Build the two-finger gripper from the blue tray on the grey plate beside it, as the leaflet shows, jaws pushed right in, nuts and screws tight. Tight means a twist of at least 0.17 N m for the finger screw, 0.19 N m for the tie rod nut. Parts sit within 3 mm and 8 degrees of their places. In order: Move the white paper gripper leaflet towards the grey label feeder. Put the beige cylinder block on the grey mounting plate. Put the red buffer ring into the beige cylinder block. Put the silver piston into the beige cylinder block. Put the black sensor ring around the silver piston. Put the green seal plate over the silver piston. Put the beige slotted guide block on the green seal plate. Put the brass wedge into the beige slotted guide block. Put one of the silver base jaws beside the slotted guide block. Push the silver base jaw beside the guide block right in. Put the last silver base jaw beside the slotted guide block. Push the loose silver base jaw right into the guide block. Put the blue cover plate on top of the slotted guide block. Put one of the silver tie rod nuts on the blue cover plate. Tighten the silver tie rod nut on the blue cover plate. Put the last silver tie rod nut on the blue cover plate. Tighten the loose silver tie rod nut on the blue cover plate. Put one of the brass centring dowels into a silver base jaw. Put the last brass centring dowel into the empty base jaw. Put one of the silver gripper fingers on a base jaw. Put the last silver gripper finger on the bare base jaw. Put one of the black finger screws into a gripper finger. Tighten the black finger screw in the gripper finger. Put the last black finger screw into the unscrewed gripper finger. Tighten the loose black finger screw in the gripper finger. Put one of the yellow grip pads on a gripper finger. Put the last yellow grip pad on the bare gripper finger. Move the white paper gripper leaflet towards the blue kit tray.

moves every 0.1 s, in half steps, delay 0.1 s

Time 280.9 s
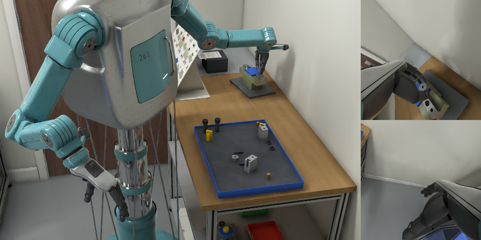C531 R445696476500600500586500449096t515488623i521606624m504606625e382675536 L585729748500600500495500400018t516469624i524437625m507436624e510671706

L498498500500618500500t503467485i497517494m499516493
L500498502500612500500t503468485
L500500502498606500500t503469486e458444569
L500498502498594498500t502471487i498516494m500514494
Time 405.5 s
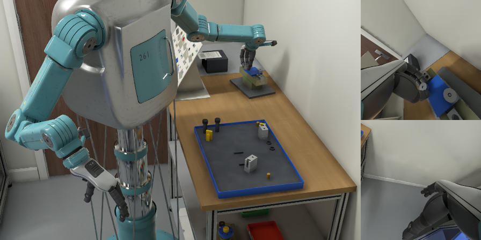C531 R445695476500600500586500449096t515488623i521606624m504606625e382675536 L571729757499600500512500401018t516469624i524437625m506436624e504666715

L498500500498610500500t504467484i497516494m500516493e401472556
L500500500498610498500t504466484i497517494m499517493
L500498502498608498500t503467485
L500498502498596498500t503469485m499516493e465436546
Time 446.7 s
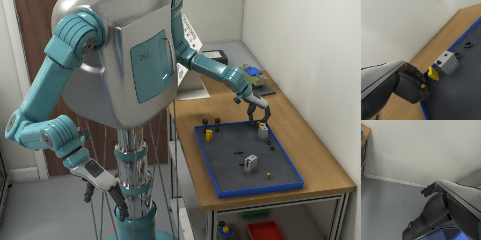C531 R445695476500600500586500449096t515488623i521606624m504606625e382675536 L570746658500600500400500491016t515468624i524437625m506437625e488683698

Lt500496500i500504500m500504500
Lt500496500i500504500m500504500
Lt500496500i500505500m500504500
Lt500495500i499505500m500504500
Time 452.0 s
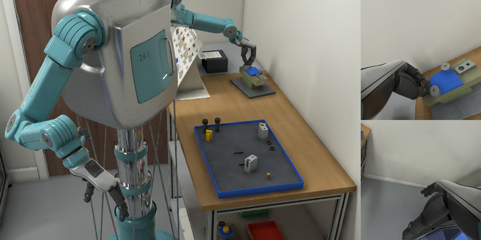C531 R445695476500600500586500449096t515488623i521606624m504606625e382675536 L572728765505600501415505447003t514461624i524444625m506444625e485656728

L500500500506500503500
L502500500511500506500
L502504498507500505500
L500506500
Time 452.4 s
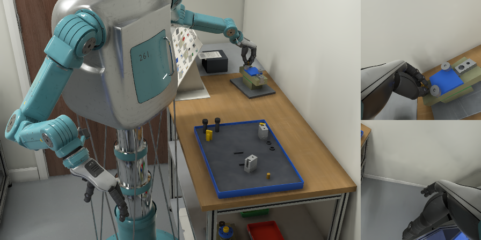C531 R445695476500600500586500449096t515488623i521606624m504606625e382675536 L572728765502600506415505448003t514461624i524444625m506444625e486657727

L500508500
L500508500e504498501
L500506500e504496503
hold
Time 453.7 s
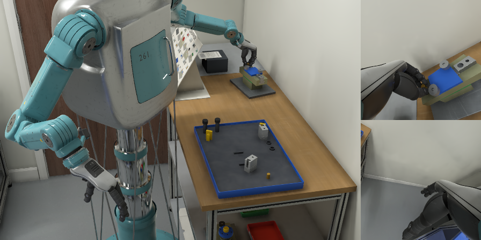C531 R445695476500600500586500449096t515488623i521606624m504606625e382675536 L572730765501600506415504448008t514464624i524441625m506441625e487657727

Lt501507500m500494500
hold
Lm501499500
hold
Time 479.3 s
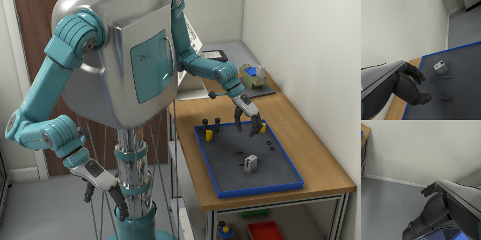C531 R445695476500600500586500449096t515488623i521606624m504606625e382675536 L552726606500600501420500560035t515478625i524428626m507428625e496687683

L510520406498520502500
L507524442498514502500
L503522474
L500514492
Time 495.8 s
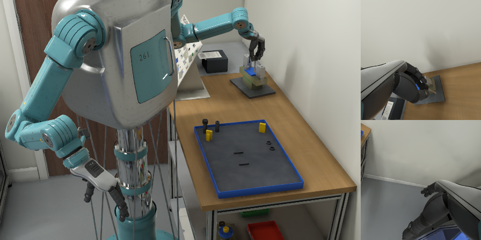C531 R445695476500600500586500449096t515488623i521606624m504606625e382675536 L574701720500600500436499423016t515469624i524438625m506438625e489674712

L538490554502426500500
L537490552502428500500
L530498543502440500500
L519512526502462500500
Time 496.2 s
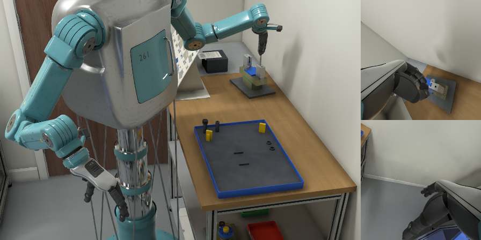C531 R445695476500600500586500449096t515488623i521606624m504606625e382675536 L582699732500600499485499401016t515469624i524438625m506438625e508672707

L510516512502480500500
L503510505
hold
hold
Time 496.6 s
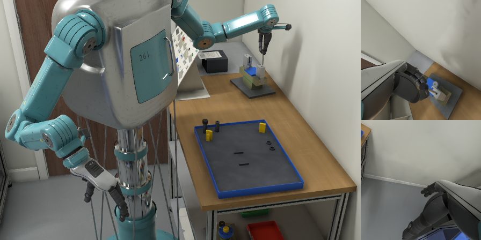C531 R445695476500600500586500449096t515488623i521606624m504606625e382675536 L585701736499600499504499400016t515469624i524438625m506438625e515670704

hold
L500504498504500503500
L501508496505500505500
L501508496e501496504
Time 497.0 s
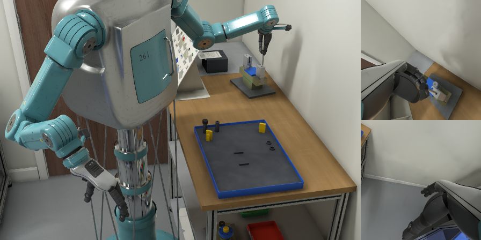C531 R445695476500600500586500449096t515488623i521606624m504606625e382675536 L585702736498600501504501400016t515469624i524438625m506438625e515670704

L500508498
L500506500
L500506500
hold
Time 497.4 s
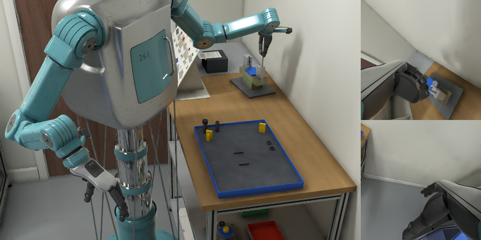C531 R445695476500600500586500449096t515488623i521606624m504606625e382675536 L585703736497600502504502400016t515469624i524438625m506438625e515670704

L500502500
hold
hold
L500518500
L500536500
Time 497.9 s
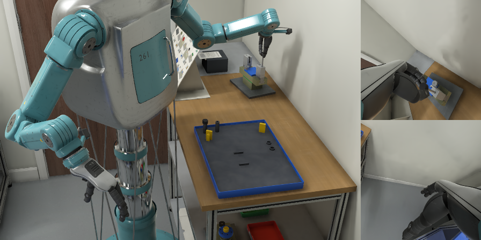C531 R445695476500600500586500449096t515488623i521606624m504606625e382675536 L585704736497600502504502400016t515469624i524438625m506438625e515670704

L500544500
L500542500
L500534500
L500526498
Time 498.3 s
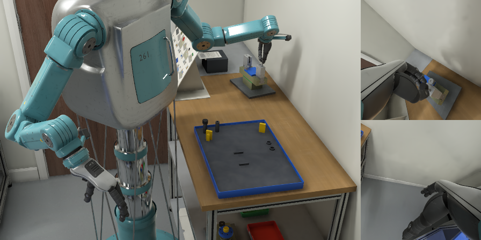C531 R445695476500600500586500449096t515488623i521606624m504606625e382675536 L585713736497600502504502400016t515469624i524438625m506438625e514672702

L500518498
L500512500
L500508500
hold
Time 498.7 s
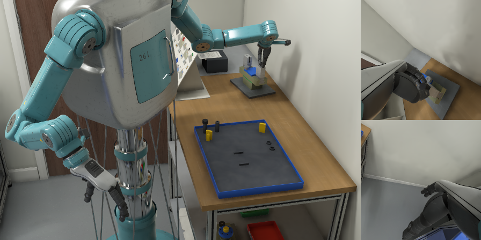C531 R445695476500600500586500449096t515488623i521606624m504606625e382675536 L585717736497600502504502400016t515469624i524438625m506438625e514673701

hold
L500496502496524497500t501486496i498507498m500508497
L497492504495550495500t502478492i498511496m500512494
L495492503497578495500t502476491i498512496m499513494
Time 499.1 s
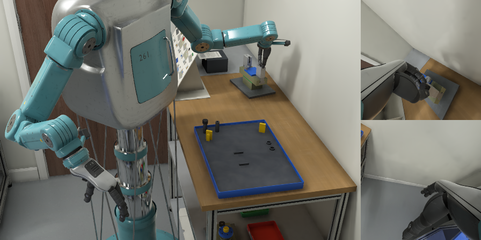C531 R445695476500600500586500449096t515488623i521606624m504606625e382675536 L585717736498600500492500400015t515468624i524438625m506438625e508674704

L498494502498598498500i498513496e414484563
L500494500500606498500i498512496
L500494502500608498500t502478492
L500494502500608498500t501479492i498510496m500511495
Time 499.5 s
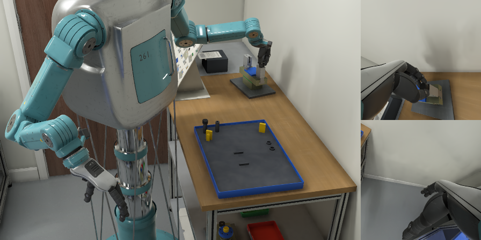C531 R445695476500600500586500449096t515488623i521606624m504606625e382675536 L584716736499600500437500422014t515468624i524439625m505439625e495671714

L500496502500608500500t501481494i498510497m500510496
L500496502498600500500t501482494i498509497m500509496
L502496502498588500500t501483494
L501496504500584500500t500484495i498508498m500508497
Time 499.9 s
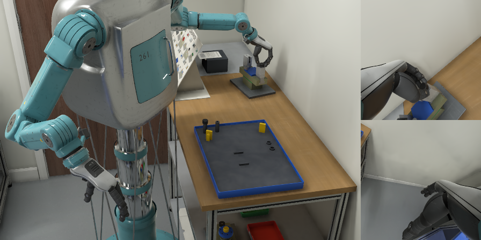C531 R445695476500600500586500449096t515488623i521606624m504606625e382675536 L584717736499600500401499488015t516468624i524439625m506439625e489658726

L501496504500584500500t500485496
L502496502498586500500
L502496500498584500500t499487496m500507497
L502498500500580500500t499489496i499506498m501506497
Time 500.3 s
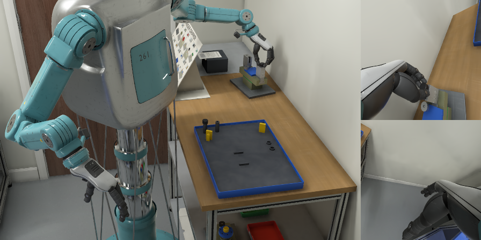C531 R445695476500600500586500449096t515488623i521606624m504606625e382675536 L584716736500600500416500554015t516468624i523438626m506439625e503652727

L502498500500570500500t499491497i499505498m501505498
L500494502500544500500t499492497e569472483
Lt499489497i499506498
Lt500484495i499507498m499507497
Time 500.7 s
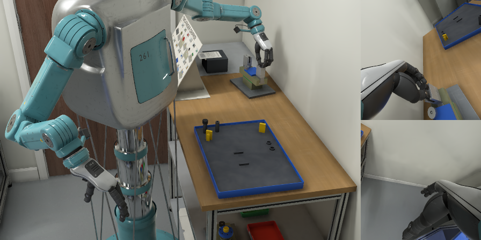C531 R445695476500600500586500449096t515488623i521606624m504606625e382675536 L584716736501600500444500583016t515469624i523438625m507438625e516648723

Lt500482494i499509497m499509496
hold
L502496500500494500500t500491498i499505499m500505498
L500496500500480500500t500501500i499500500m501500500
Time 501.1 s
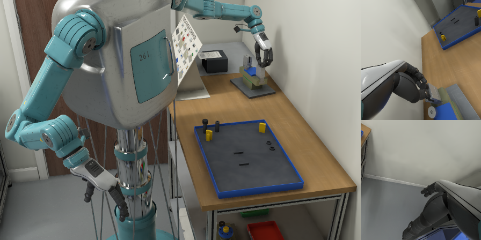C531 R445695476500600500586500449096t515488623i521606624m504606625e382675536 L584716736500600500444500583015t515468624i524438625m506438625e516648723

L498498498500456500500t500501500i500499500m500499500e436520524
L498500500500428502500t500501500i500498500m500498500
L497498504500410500500t500501500i500498500m500498500e402520524
L498498502500406498500t500503500i500497500m500498500e412520513
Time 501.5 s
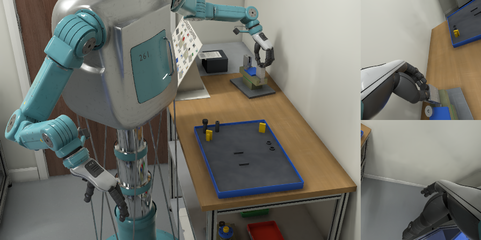C531 R445695476500600500586500449096t515488623i521606624m504606625e382675536 L584716736499600500422499562019t515471624i524437626m507436626e505650727

L498500498500408498500i499497500m500497500e432538493
L499502496498408500500e454552475
L500500498498408498500m500499500
L502500500500406498500
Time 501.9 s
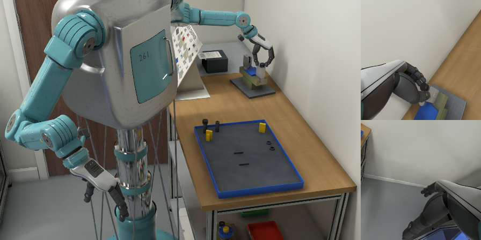C531 R445695476500600500586500449096t515488623i521606624m504606625e382675536 L584716736499600500400499491026t515473624i523433626m507433626e489660725

L502500500502398500500i501500500
L502502498500390500500
L502502498500386500500
L502502498502384502500m500500499
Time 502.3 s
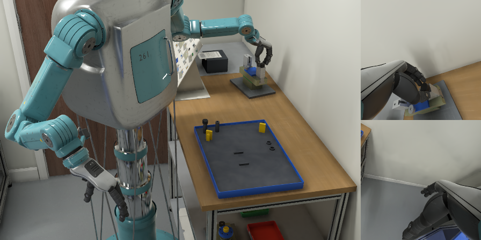C531 R445695476500600500586500449096t515488623i521606624m504606625e382675536 L584716736501600499426500433026t515473624i524433626m507433626e492669716

L500500500502384502500
L500500498500386502500
L500502498500386502500
L500502498499400504500
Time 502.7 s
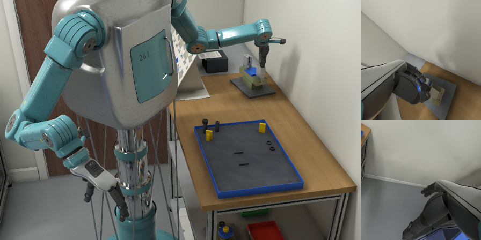C531 R445695476500600500586500449096t515488623i521606624m504606625e382675536 L585716736502600499510499401026t515473624i524433626m507433625e517673698

L498500498501442504500
hold
hold
hold
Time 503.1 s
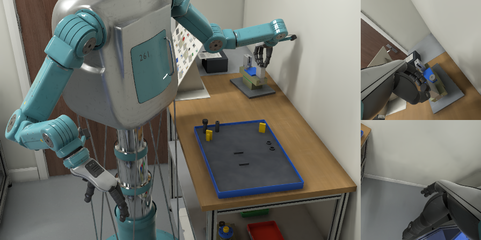C531 R445695476500600500586500449096t515488623i521606624m504606625e382675536 L585716736500600500545500411026t515473624i524433626m507433625e525670694

L502500498498502500500t500499500i500503500
L502500500498506500500t500495500i500506500m500504500
L500500500500516500500
L498500500500532500500t500495500m500504500
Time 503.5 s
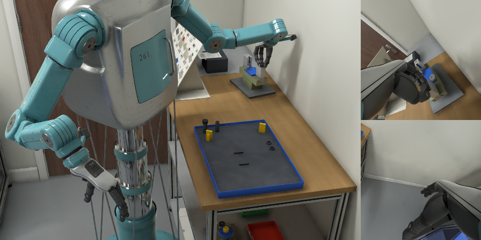C531 R445695476500600500586500449096t515488623i521606624m504606625e382675536 L585716736500600500543500410022t515472624i524436626m507434625e524670694

L498502500500564500500t501494498i499504498m500502499e436522536
L498502502500594500500t502483494i498511496m499507497
L498500502500608500500t502473489i497515495m499511495
L498500502500612500500t502470487i497516494m499513494
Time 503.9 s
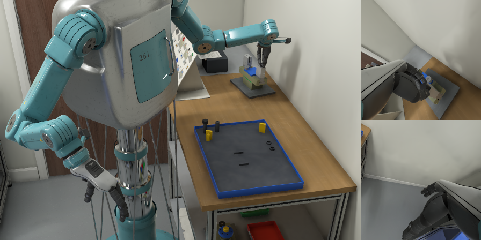C531 R445695476500600500586500449096t515488623i521606624m504606625e382675536 L585716736500600500491500400015t516468624i524439625m506438624e507674704

L498500502500614500500t502470486i497517493e411478570
L498500502500614500500t502471488i498516494
L498500502498612500500t502473489i498515494m500511495
L500500502498610500500t501475490i498514495m500510496
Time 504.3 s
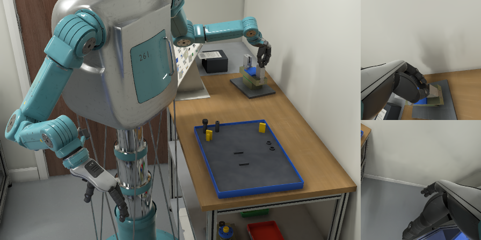C531 R445695476500600500586500449096t515488623i521606624m504606625e382675536 L584716736499600500421500439014t516467624i524439625m505438624e491667718

L500500502498602500500t501479492i498512496m500509497
L499500504498592500500t501481493i498511496m500508497
L499500504498586500500t500484494i498509497m500507497
L501500504500586500500t500485495m501506497
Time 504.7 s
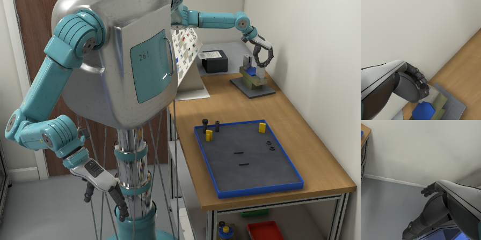C531 R445695476500600500586500449096t515488623i521606624m504606625e382675536 L584716736499600500400499506014t515467624i525439625m506438624e492655728

L502502502500586500500t500486495
L502500502498584500500t500483494m500507497
L502502502498582500500t501481493i498511496m499508497
L504500501498576500500t501478491i497512495m499510496
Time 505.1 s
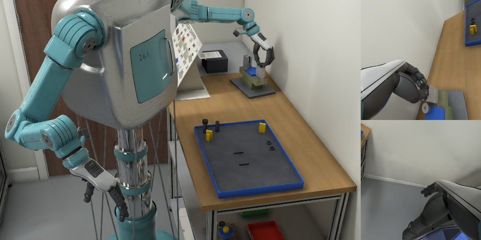C531 R445695476500600500586500449096t515488623i521606624m504606625e382675536 L584716736500600500422500563014t515468623i524439625m506437624e507652726

L502498502500548500500t502476491i497513495
L502498502500518500500t502474489i497514495m500511495
Lt502473489m500512495
hold
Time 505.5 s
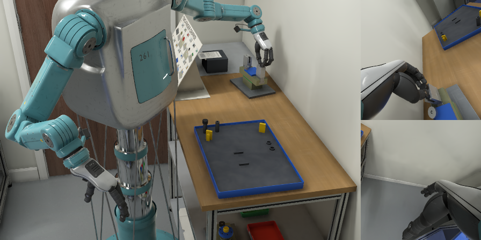C531 R445695476500600500586500449096t515488623i521606624m504606625e382675536 L584716736500600499443501582014t515467623i524440625m506438624e517649722

Lt502475490
Lt502476491i498514495m500511496
L500500500500498500500t501483494i498510497m500508497
L500500500500486500500t500494498i499503499m500503499
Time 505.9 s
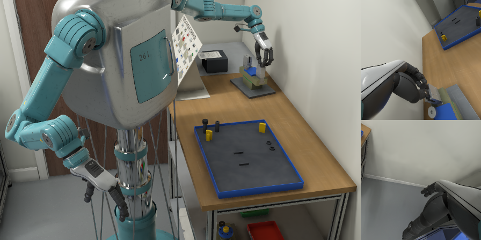C531 R445695476500600500586500449096t515488623i521606624m504606625e382675536 L584716736500600499443500582014t515467624i524440625m506437624e517649722

L500500500502470500500t500501500i499499500m500499500
L498502500502442500500i500498500m500499500
L498502500500416500500t501501500i500498500m500498500e400512533
L498500502500406500500t501501500i500498500m500498500
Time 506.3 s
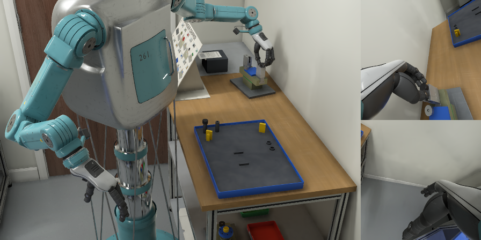C531 R445695476500600500586500449096t515488623i521606624m504606625e382675536 L584716736499600501416499554019t514470624i524436626m506435625e501652728

L498498498498408498500t501503500i500498500m500497500e427520506
L501500496498412498500e445548481
L502500498498410498500e465556469
L502500498500408500500t500501500i500498500m500501500
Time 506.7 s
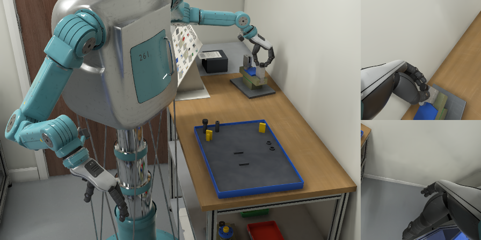C531 R445695476500600500586500449096t515488623i521606624m504606625e382675536 L584716736499600500400499491024t515472624i524435626m506433625e489659726

L502500498500404500500t500501500m500501500
L502500500500394500500
L502500500502384500500t500501501m500499501
L502502498502380502500
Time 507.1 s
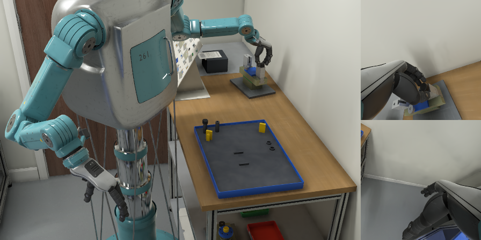C531 R445695476500600500586500449096t515488623i521606624m504606625e382675536 L584716736501600499434500425025t515473624i524433626m506433625e494670714

L500502498502380502500
L500500498502380502500
L500500498502400502500
L500500498502444502500
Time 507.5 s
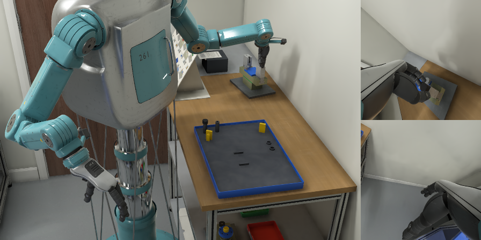C531 R445695476500600500586500449096t515488623i521606624m504606625e382675536 L585716736501600500510500400026t515474625i524433626m506432626e514674700

hold
L498500500500498502500
hold
Lt500497500i500503500m500503500
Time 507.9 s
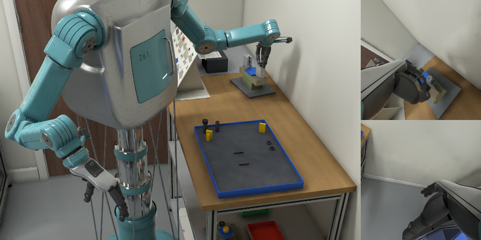C531 R445695476500600500586500449096t515488623i521606624m504606625e382675536 L584716736500600500518500402026t515474625i524433626m506432626e516673699

L500500500500502502500t500494500i500506500m500506500
L498500500500506502500
L498500500500514500500t501493498i499503499m500503498
L500500498498526500500t502484494i498507497m500507496
